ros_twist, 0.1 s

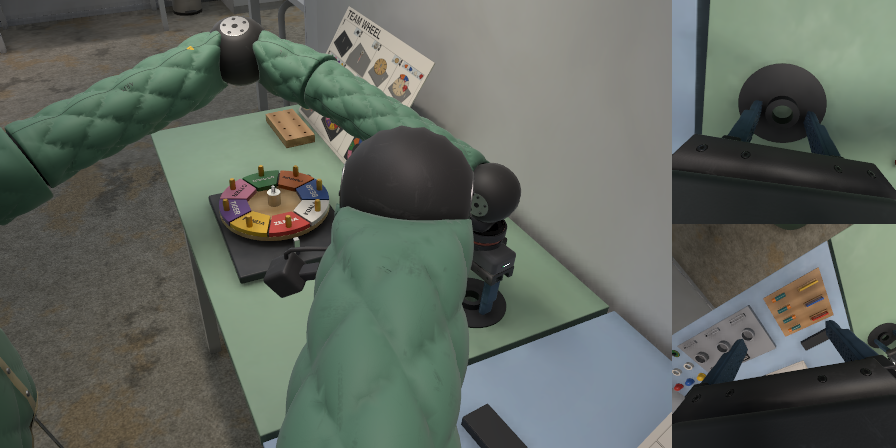R 598 -268 287, 0 0 -100, 11 99 0, 110. L 878 71 18, 0 0 -100, -29 96 0, 60. Base. Camera 474 -559 706, 21 77 -60, 97 -26 -1

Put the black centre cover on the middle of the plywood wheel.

right_twist: {linear: {x: 0.000, y: 0.000, z: 0.000}, angular: {x: 0.00, y: 0.00, z: 0.00}}
right_gripper: {position: 0.110}
left_twist: {linear: {x: 0.002, y: 0.000, z: -0.003}, angular: {x: 0.00, y: 0.00, z: 0.00}}
left_gripper: {position: 0.020}
cmd_vel: {linear: {x: 0.000, y: 0.000}, angular: {z: 0.00}}
